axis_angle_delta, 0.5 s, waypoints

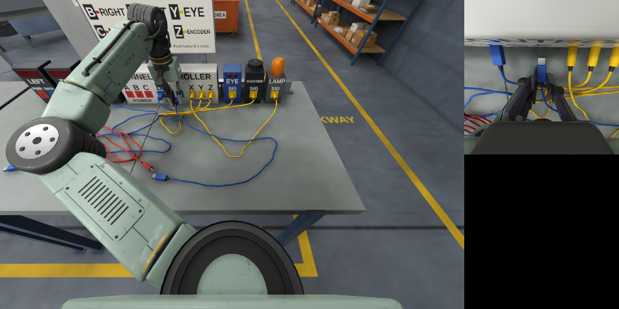R 788 211 60, 14 0 -99, 1 -100 0, 16. Base. Head 0 52. Camera 231 0 428, 62 0 -78, 0 -100 0

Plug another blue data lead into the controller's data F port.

position: 2.0 -0.1 -0.1; gripper: 0.0
base: 0.0 0.0 0.0
